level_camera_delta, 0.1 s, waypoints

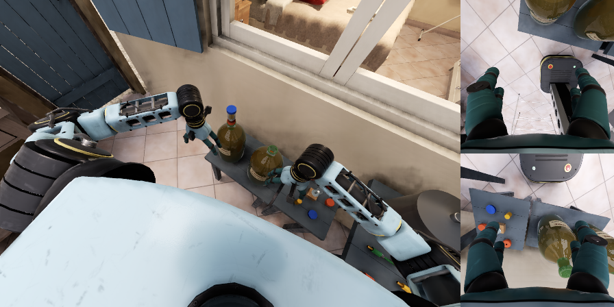R 206 568 152, 0 100 0, -91 0 41, 112, tips 19 -66 131, 19 66 131, -19 66 131, -19 -66 131. L -110 533 314, 0 100 0, 91 0 -42, 112, tips 19 66 131, 19 -66 131, -19 -66 131, -19 66 131. Base. Camera 869, 0 89 45, 100 0 0

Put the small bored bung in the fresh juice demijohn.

R527500506500500500481t500512500i500488500m500488500r500512500 L500500500500500500500 B500500501
